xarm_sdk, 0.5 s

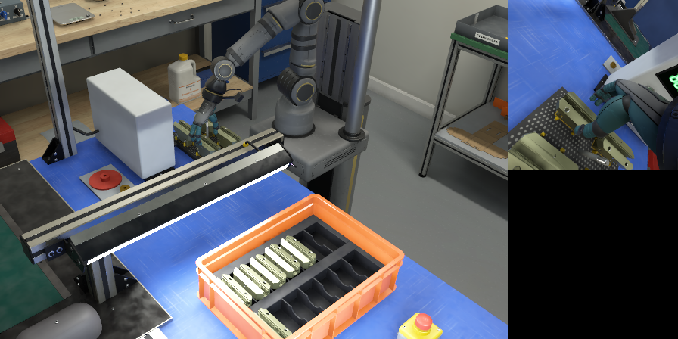R 386 -55 90, -15 1 -99, 99 1 -15, 53, tips 13 7 105, 17 72 105, 3 72 105. Base. Camera 1271 1124 1051, -55 -59 -59, -75 66 3
arm.set_servo_cartesian([386.2, -54.7, 89.9, -171.1, -0.8, 90.7])
arm.set_gripper_position(555)
arm.move_thumb(12.9, 6.6, 104.5)
arm.move_index(17.5, 71.9, 105.3)
arm.move_middle(3.1, 71.8, 105.3)
base.move(0.0, 0.0, 0.0)

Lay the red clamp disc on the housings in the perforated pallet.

arm.set_servo_cartesian([385.6, -54.7, 137.6, -171.0, -0.8, 90.7])
arm.set_gripper_position(552)
arm.move_thumb(12.7, 6.3, 104.5)
arm.move_index(17.3, 72.0, 105.3)
arm.move_middle(3.2, 72.0, 105.3)
base.move(0.0, -0.2, 0.0)
